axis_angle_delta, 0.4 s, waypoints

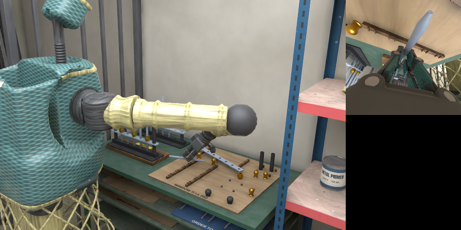R 601 -208 85, -10 60 -80, -98 -18 -1, 11. Base. Camera -709 -1331 915, 69 65 -33, 69 -73 0

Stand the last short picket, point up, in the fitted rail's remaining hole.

position: 3.8 7.0 4.6; rotation: -0.71 -0.25 0.66 26.5; gripper: 0.0
